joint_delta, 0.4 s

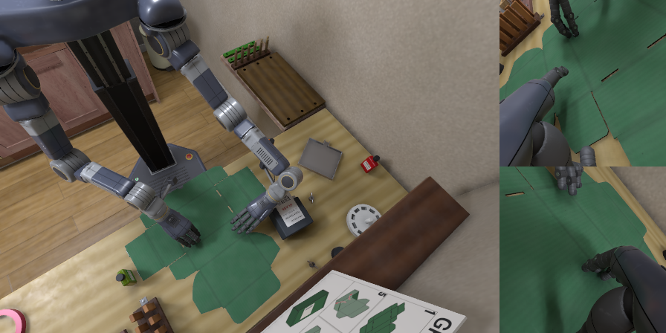R joints 7 22 -42 81 10 -59 8, 516 7 13, 3 1 -100, 89 46 3, 96, tips 15 -15 122, 21 101 126, 4 111 123, -12 105 122, -28 103 103. L joints 23 55 -19 28 52 -87 -100, 584 262 18, 0 0 -100, -13 99 0, 96, tips 16 -21 107, 27 -144 97, 5 -154 102, -18 -145 98, -38 -123 85. Torso joints 658. Base. Camera 755 64 953, -34 27 -90, 49 87 7

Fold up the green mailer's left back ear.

R501491497471501519494494t500522505i500494501m501488503r500501500l500500500 L494507502475501512489500t500500499i500500500m500501500r500501501l500500500 T499 B500500500
